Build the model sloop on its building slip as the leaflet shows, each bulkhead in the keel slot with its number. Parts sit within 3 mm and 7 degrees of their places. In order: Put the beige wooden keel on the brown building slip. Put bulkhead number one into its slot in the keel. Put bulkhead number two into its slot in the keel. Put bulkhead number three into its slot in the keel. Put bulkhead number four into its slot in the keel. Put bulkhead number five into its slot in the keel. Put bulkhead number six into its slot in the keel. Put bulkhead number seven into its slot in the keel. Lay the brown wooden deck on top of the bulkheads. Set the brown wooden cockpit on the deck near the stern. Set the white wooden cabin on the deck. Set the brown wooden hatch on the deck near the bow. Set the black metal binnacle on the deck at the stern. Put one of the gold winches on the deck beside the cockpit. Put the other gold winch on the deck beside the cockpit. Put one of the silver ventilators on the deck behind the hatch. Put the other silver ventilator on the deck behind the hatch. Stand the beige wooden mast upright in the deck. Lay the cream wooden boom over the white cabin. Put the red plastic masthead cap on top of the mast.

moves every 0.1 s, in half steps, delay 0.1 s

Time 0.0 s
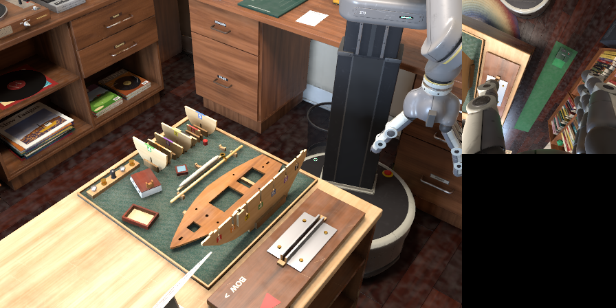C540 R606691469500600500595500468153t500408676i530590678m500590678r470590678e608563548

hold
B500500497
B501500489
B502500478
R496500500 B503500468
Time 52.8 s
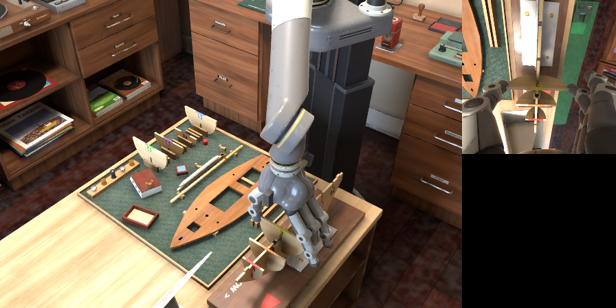C540 R526714430501600498576497436117t500427676i530594676m500568678r470599675e532592512

hold
hold
hold
hold
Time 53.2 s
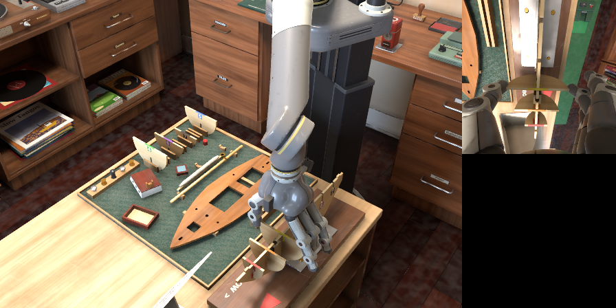C540 R526716430501600497576497436119t500427676i530594676m500568678r470599675e532592512

hold
hold
Rt500505501m500492501
R498502498t500501500m500499500
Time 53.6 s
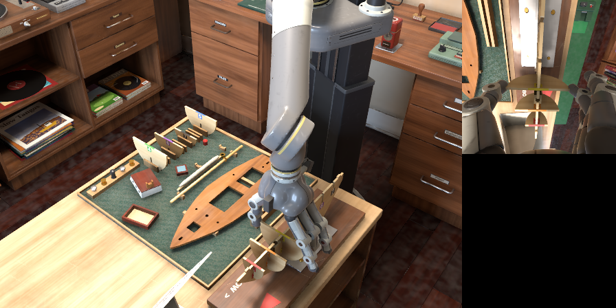C540 R526716430501600497576497436120t500426676i530594676m500569678r470599675e532592512

Rt500499500m500501500
Rt500498500m500502500
R498500498t500496501m500503501
R498494498t500491501i500507497m500510500r500506497
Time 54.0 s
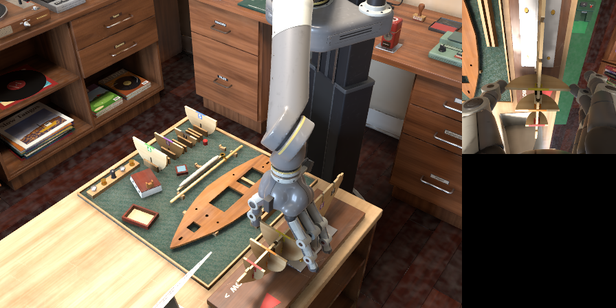C540 R526716430501600497576497436125t500424676i530594676m500572678r470599675e532592512

R498474498t500488501i500518490m500514500r500514491
R494456504t500491500i500520489r500518488
R471458527t500496499i500518488r500516488
R444476554i500513490r500512491
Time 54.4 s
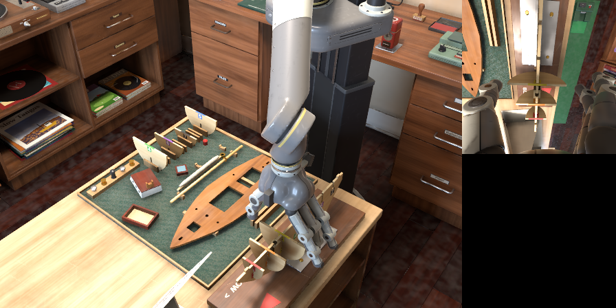C540 R525708431501600497577497436151t500412677i530614666m500586678r470615665e531585515

R424492574i500505496r500507494
R413504585i500507494r500504496
R409510591t500499500i500505496r500502498
R409514591i500504496
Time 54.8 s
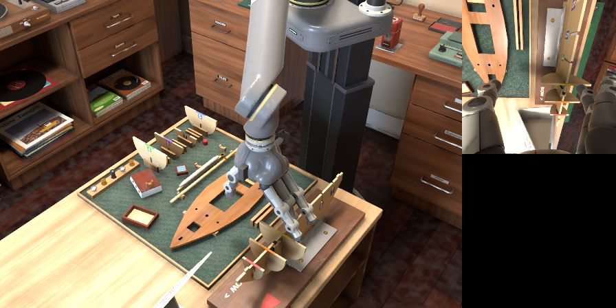C540 R509707448501600497577497436152t500412676i530622660m500587678r470623658e520575525

R409514591502500500500r500501499
R411516591e467468543
R411516591
R411518589502500500500
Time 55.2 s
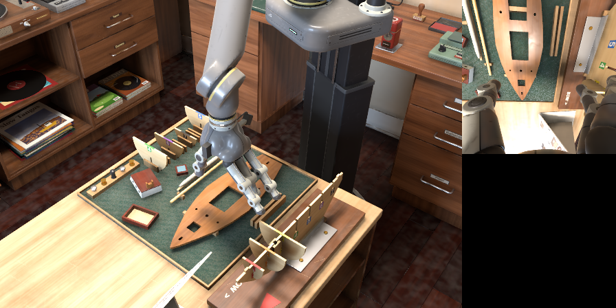C540 R490710469501600497577497436153t500411676i530624657m500587678r470624657e510569535

R409518589
R409518591
R409518591502500500500
R411518591
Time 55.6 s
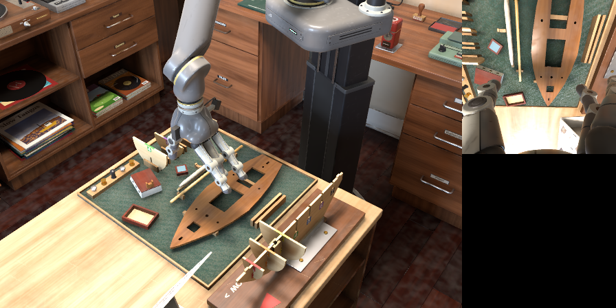C540 R470713490501600498577498436153t500411676i530625657m500587678r470624657e498568545

R409518589
R411518591502502500500
R411518591
R413516587
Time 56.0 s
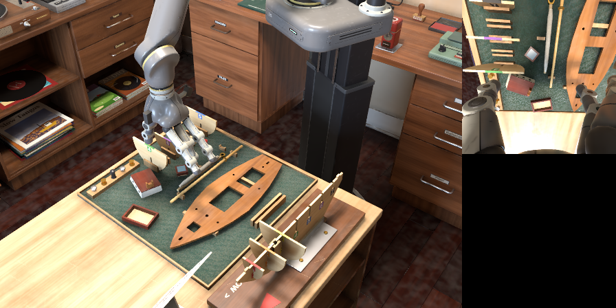C540 R451716510501600499577498436153t500411676i530625657m500587678r470624657e487570557

R428514572e477498539
R448512551e487496526
R473510523e496494514
R490510506e504492504
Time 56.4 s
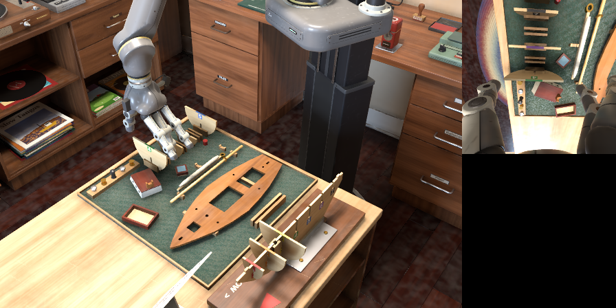C540 R438718524502600499577498436153t500411676i530625657m500587678r470624657e481572563

Re508490500
R498506498
hold
hold
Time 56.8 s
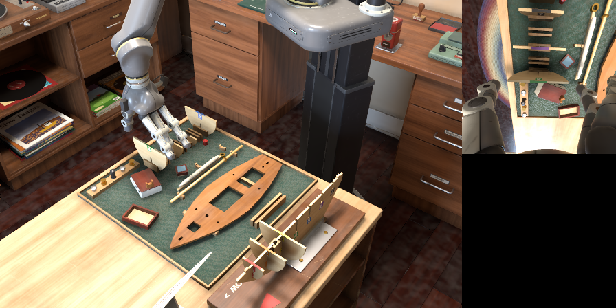C540 R438719525501600499577498436153t500411676i530625657m500587678r470624657e481573563

hold
R498526498
R498546498502498500500
R498542498
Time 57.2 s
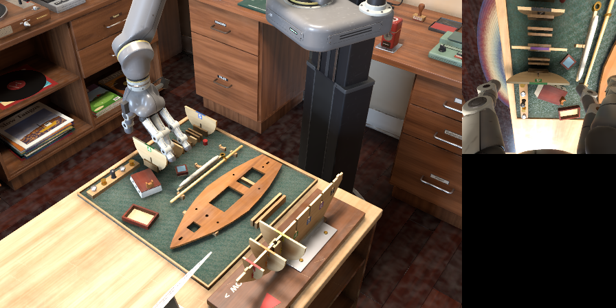C540 R438724525501600500577499436153t500411676i530625657m500587678r470624657e479576561

R498524498
hold
hold
hold
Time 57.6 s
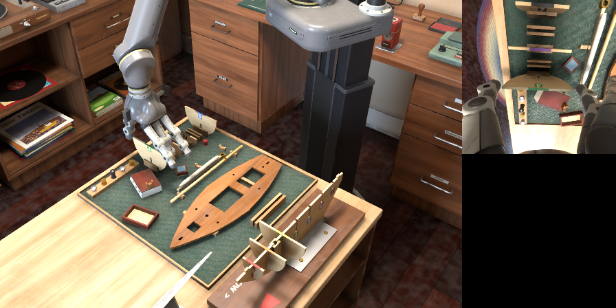C540 R438727525501600500577499436153t500411676i530625657m500587678r470624657e478578561

hold
R498504498t500505500m500495500
R498506498
Rt500504500m500495500
Rt500503500m500495500
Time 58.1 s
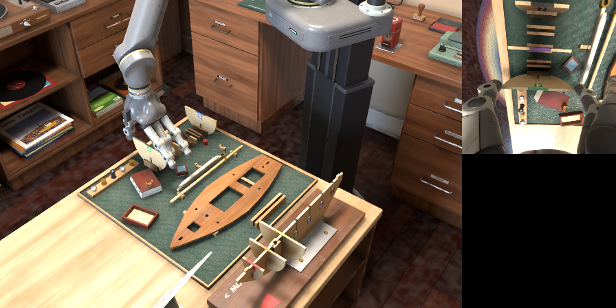C540 R438727524501600500577499436143t500415676i530625657m500582678r470624657e478578561

Rt500503500m500495500
Rt500501500m500499500
Rt500502501i500498502m500495502r500499502
R496502500t500505502i500494505m500489503r500495505
R496498500t500509503i500493506m500485503r500493506
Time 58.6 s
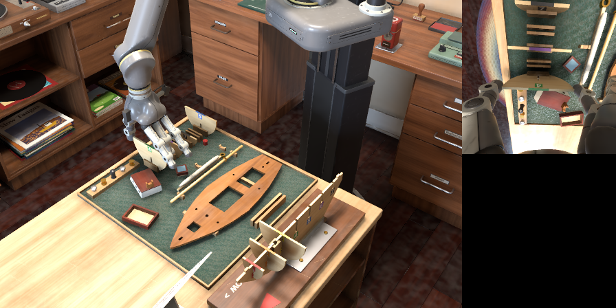C540 R438727524501600500577499436139t500416676i530624658m500579678r470624657e478578561

R496492498i500492506r500493506
R498476498t500510502i500492506m500486502r500492506
R504464494i500492506r500492506
R529466475i500492505r500492506
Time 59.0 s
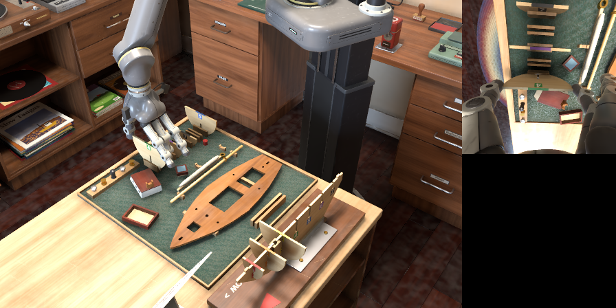C540 R438723524501600500577499436137t500418677i530614665m500577679r470615665e480574562

R558476448i500492505m500485502r500492505
R580480428i500492505r500493504
R588478419i500492505
R592474419i500492504r500494503
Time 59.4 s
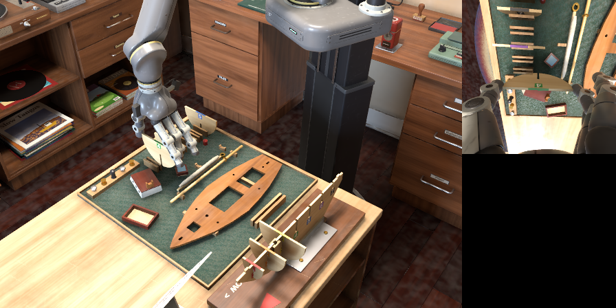C540 R452716512501600500577499436137t500418676i530604672m500577678r470605672e490568554

R592474419i500494503r500494503
R592476417i500495502r500494503
R592476417i500496502r500495502
R592474417
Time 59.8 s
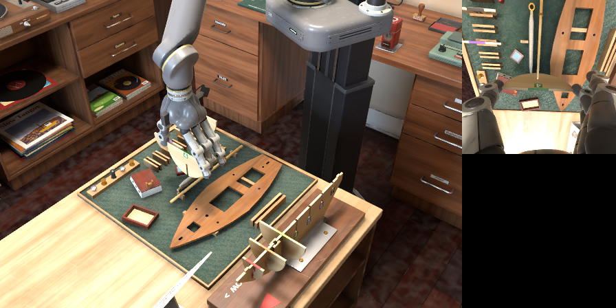C540 R473710494501600500577499436136t500418676i530596675m500577678r470598675e503564545

R592474419m500486502r500497501e571480466
R592476419
R592476417
R592476417
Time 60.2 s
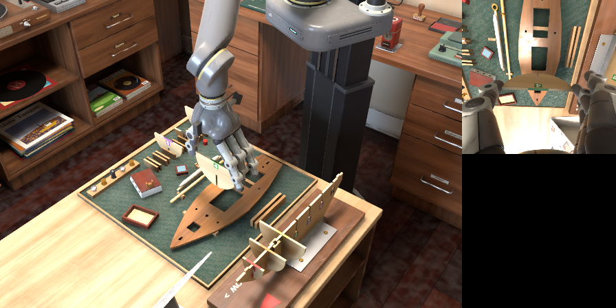C540 R493704476501600500577499436136t500417676i530594677m500577678r470595676e516563536

R592474417498500500500
R592474417
R592476419
R592476419
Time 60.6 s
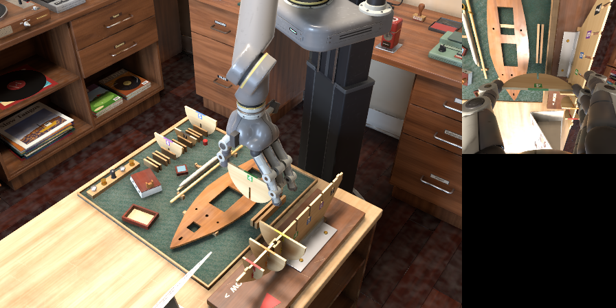C540 R514698458501600499577499436136t500417676i530594677m500577678r470595676e527565529

R588476421
R572482434
R549488453
R525498477
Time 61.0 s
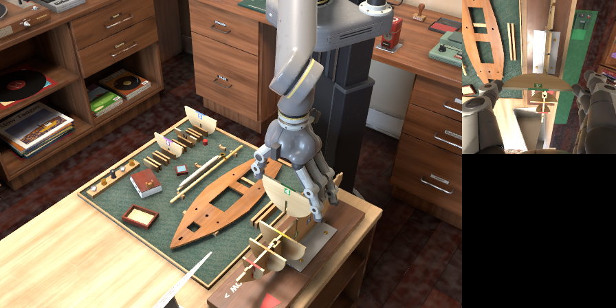C540 R532693442500600499577499436136t500418676i530594677m500577678r470595676e536570523

R506504492
R496506498
hold
hold
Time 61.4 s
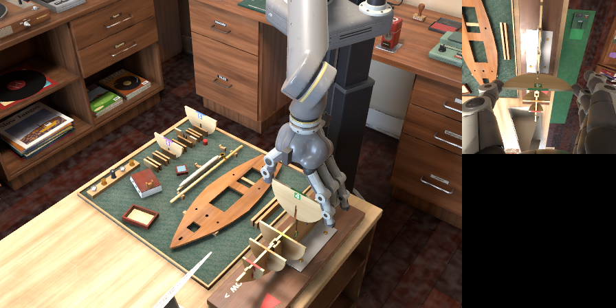C540 R534693440501600499577499436136t500418676i530594677m500577678r470595676e536571522

hold
R498508500500502498500
R496514502498502498500
R496514500
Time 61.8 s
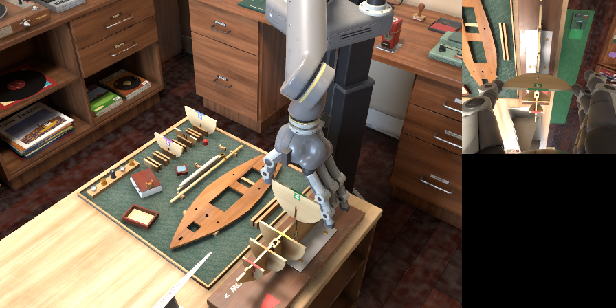C540 R534694440501600499576498435136t500418676i530594677m500577678r470595676e535571522

R498510500
R498508500
R498508500
R498508498
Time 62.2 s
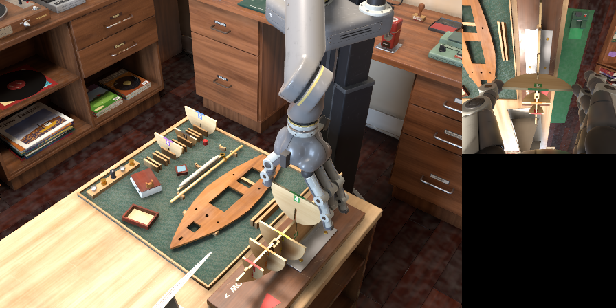C540 R534695440501600498576498435136t500418676i530594677m500577678r470595676e535571522

hold
hold
hold
R498536500
R500564502
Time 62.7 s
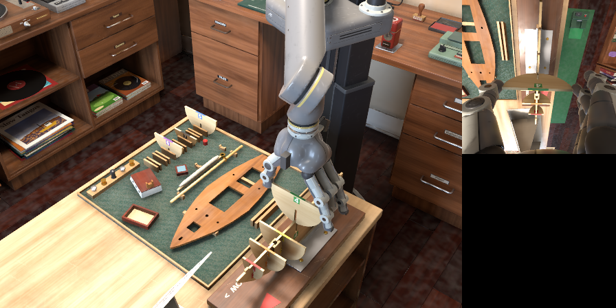C540 R534696440501600498576498435136t500418676i530594677m500577678r470595676e535573521

R500554500
R498524498
R498508502
R498508502
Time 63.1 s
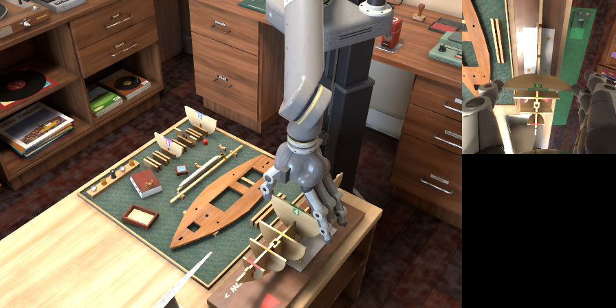C540 R534705441501600498576498435136t500418676i530594677m500577678r470595676e535577519

R496510498
hold
hold
hold
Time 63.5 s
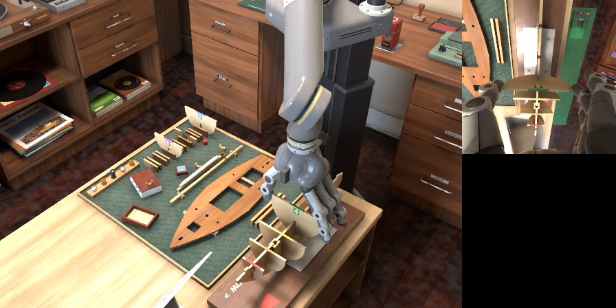C540 R534706441501600498576498435136t500418676i530594677m500577678r470595676e535577519

R498496500
R498490498e516484508
R498490498e516486506
R498496500e510488506
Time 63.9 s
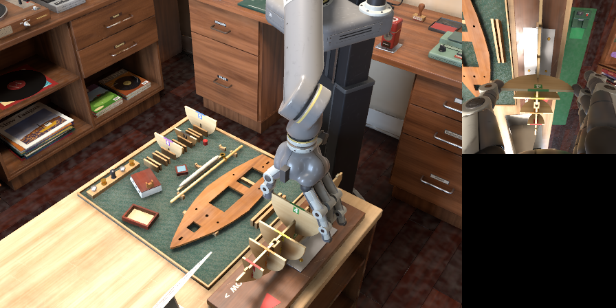C540 R534705441501600498576498436136t500418676i530594677m500577678r470595676e535576519

Re508490504
hold
hold
hold
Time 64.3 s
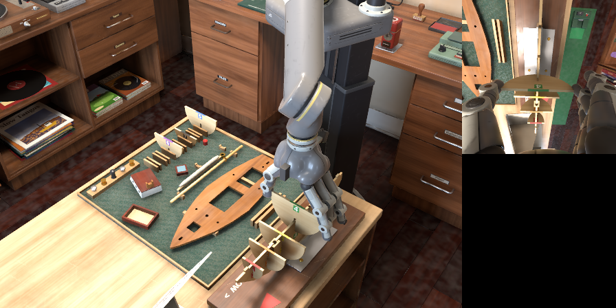C540 R534704441501600498576498435136t500418676i530594677m500577678r470595676e535576519

R496506500502498496500
R496512500504498492500
R496514500504500494500
R498512498
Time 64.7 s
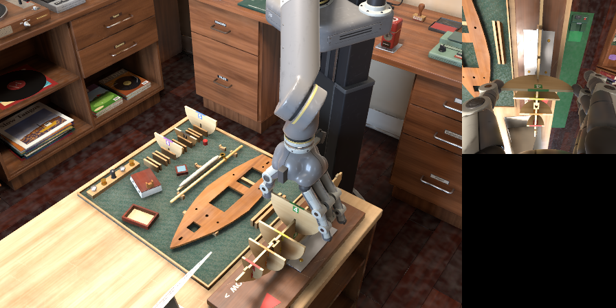C540 R534706441505600500577496436136t500418676i530594677m500577678r470595676e533578519

R500508498
R498506500
R496506500
R498506500
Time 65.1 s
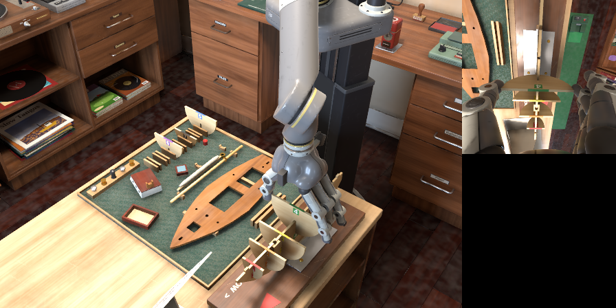C540 R534707441505600500577496436136t500418676i530594677m500577678r470595676e533579518

hold
hold
hold
R498536498
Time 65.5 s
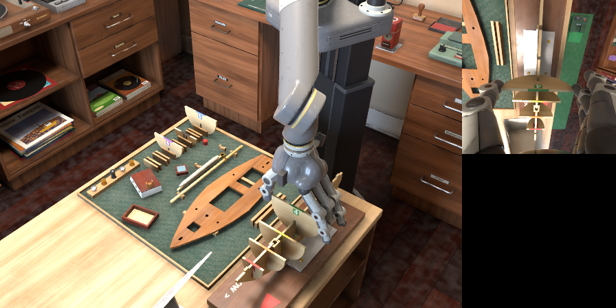C540 R534707441505600500577496436136t500418676i530594677m500577678r470595676e533579518

R498564496
R498556496
R498526498
hold
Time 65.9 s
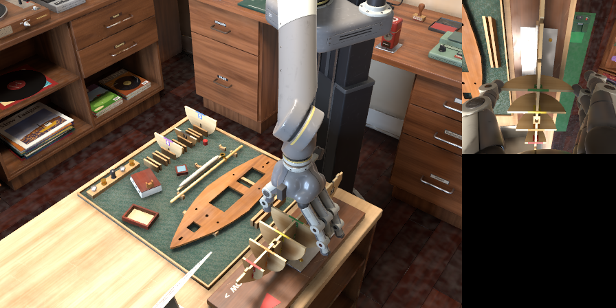C540 R534716441505600501577497436136t500418676i530594677m500577678r470595676e532585515

R498506500
hold
hold
hold
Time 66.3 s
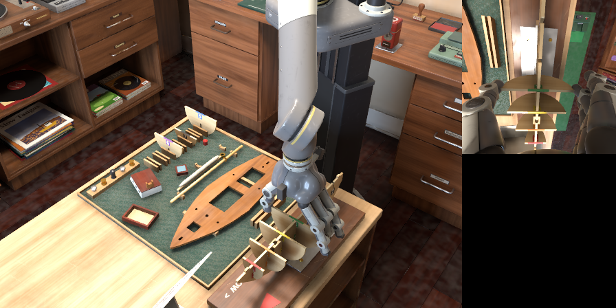C540 R534716441505600500577496436136t500418676i530594677m500577678r470595676e533585515

Rt500505502m500492502
R498504500t500501500m500499500
Rt500499500m500501500
Rt500498500m500502500
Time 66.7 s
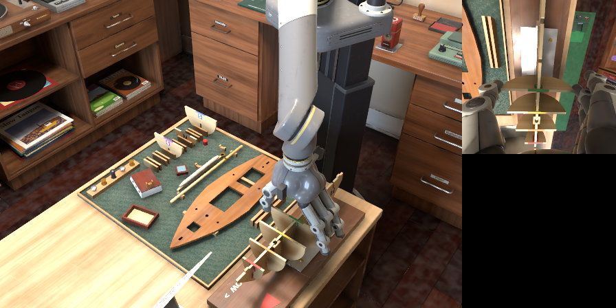C540 R534716441505600500577496436139t500417676i530594677m500579678r470595676e532585515

R498500498t500496501m500503501
R498494498t500494501i500507497m500508501r500507497
R498474498t500496500i500517491m500507500r500518490
R494454504i500517490r500520488
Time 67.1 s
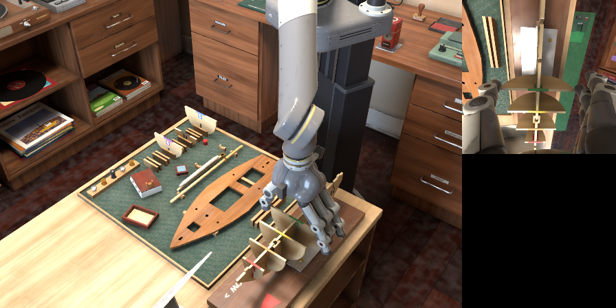C540 R535714441505600500577497436153t500411677i530602673m500587678r470602673e533583516

R481456531i500516490r500518488
R464472565i500514490r500513491
R449488591i500511491r500508493
R443498604r500505496
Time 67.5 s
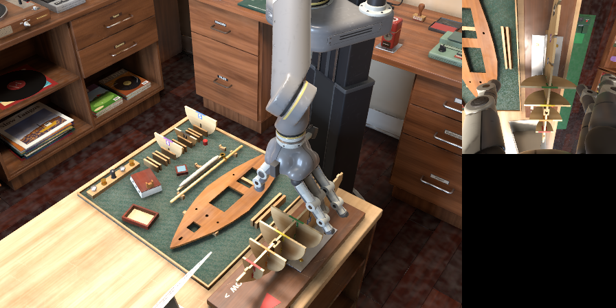C540 R528707453505600500577496436153t500411676i530621660m500587678r470622660e529571524

R441506612502500502500i500504496e484440554
R441508612e486446554
R441510610e480452553
R441510610500500500500
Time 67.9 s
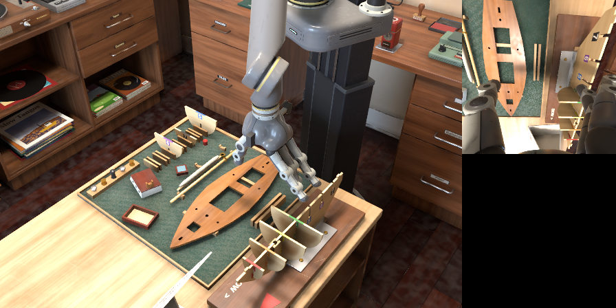C540 R516708478504600500577497436153t500411676i530620661m500587678r470625657e522561536

R441512610
R443512610
R441512610502500502500
R441512610
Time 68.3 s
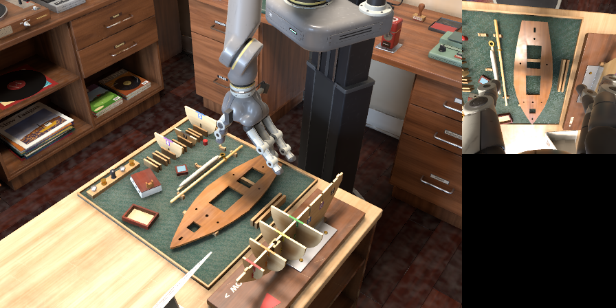C540 R503709503503600499577497436153t500411676i530620661m500587678r470625657e514555547

R441512610
R441512610
R441514610
R441514610
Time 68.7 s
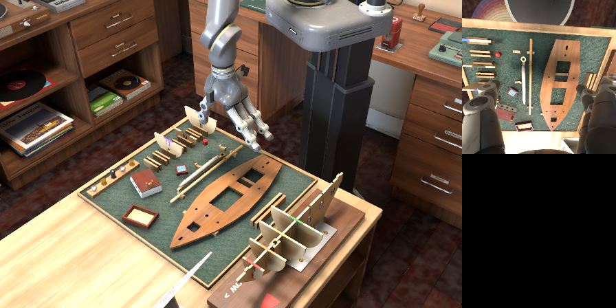C540 R491712528503600499577497436153t500411676i530620661m500587678r470625657e505552560

R441514610500502502500
R441516610
R443520608502500502500
R445526604
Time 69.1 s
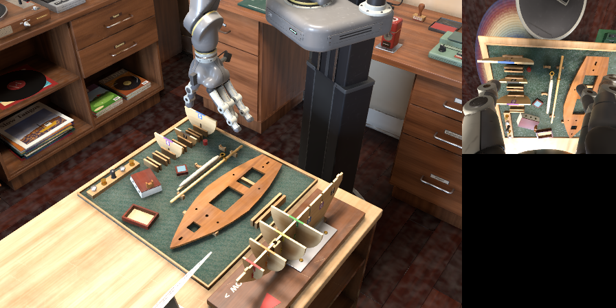C540 R479715553502600499577498436153t500411676i530620661m500587678r470625657e496553574

R456528583
R468528555
R483522526
R494514506
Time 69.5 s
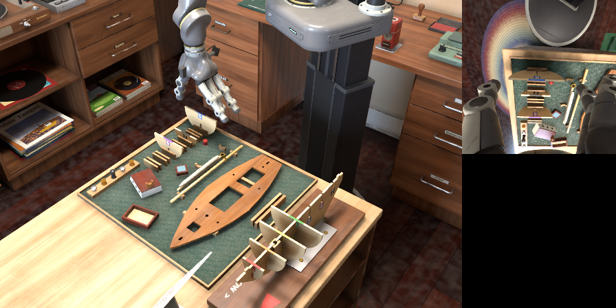C540 R473720566502600499577498436153t500411676i530620661m500587678r470624657e488556581

R496508498500500502500
hold
hold
hold
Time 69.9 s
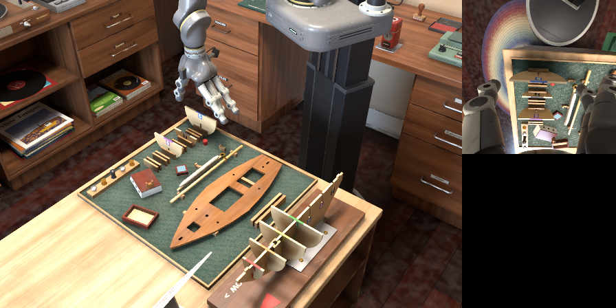C540 R472721566501600499577499436153t500411676i530620661m500587678r470625657e488557580

R498512500t500502500m500499500
R498522500t500503501i500503497m500493502r500499501
R498530498t500502500i500504496m500497500r500500499
R498530498t500501500m500498501
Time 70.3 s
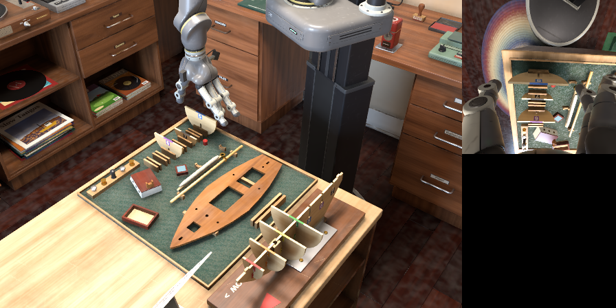C540 R472724566501600499577499436147t500413677i530620662m500583679r470624658e486560578

R498526500t500505501i500502498m500494502r500498501
R498518500t500499500i500505495m500501500r500503497
Rt500502501i500504496m500496501r500504497
R498504498t500505501i500501499m500491501r500501499
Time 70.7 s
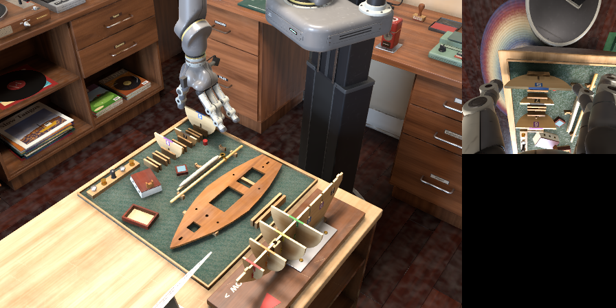C540 R472728566501600499577499436144t500414677i530619662m500581680r470620662e484563576

Rt500508502i500496503m500487502r500495504
Rt500499498i500507494m500505497r500504496
Ri500506495
Rm500510497
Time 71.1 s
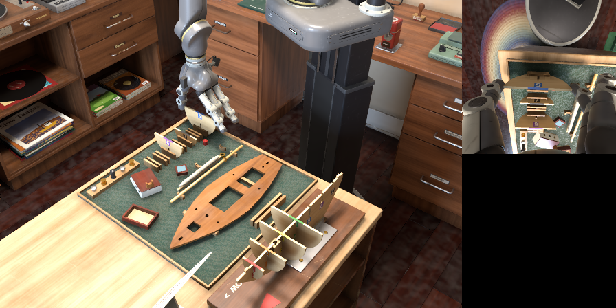C540 R472728566501600499577499436139t500417677i530619662m500579679r470622659e484563576

Ri500505496m500504499
Rt500506500i500506495m500495500
R498504500t500508500m500494500
R498506500t500505500m500495500
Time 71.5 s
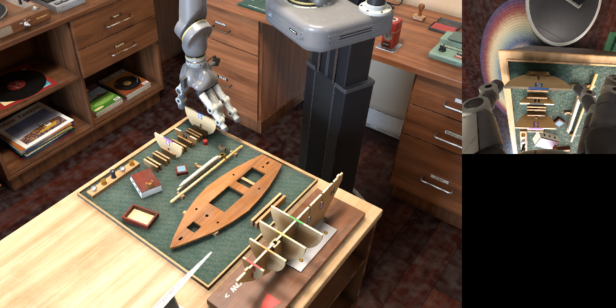C540 R472728566501600499577499436135t500420676i530623658m500578678r470625657e484563576

Rt500502500m500495500
Rm500495500
Rt500498500m500499500
Rt500502501i500499500m500494501r500498502
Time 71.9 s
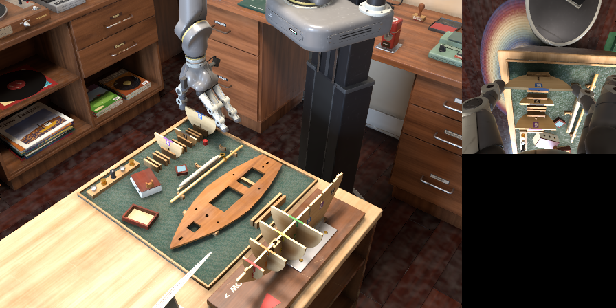C540 R473728566501600499577499436132t500421676i530623658m500575678r470625657e483563576

Rt500507502i500496503m500489502r500494506
Rt500509502i500492506m500486502r500493506
R498498498i500493505r500492506
R498490498t500511502i500496503m500485502r500492506
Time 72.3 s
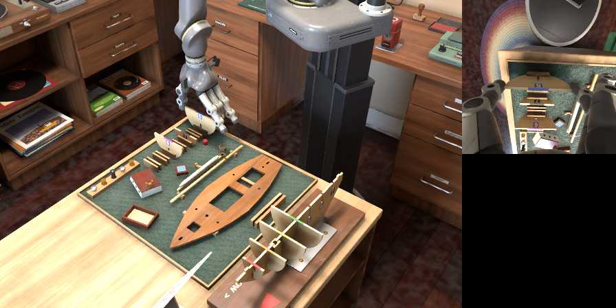C540 R473728566501600499577499436129t500422676i530611668m500574678r470617663e484563576

R498476500i500499501r500492506
R500462496i500501499r500492505
R515456472i500501499r500492505
R532460443t500510501r500492505e561458474
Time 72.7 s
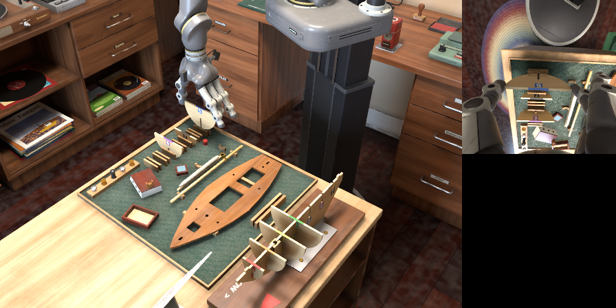C540 R474720564501600499577499436128t500422677i530606672m500574678r470607670e490556578

R548466417i500502498r500492505
R559470404
R561474400
R561478398
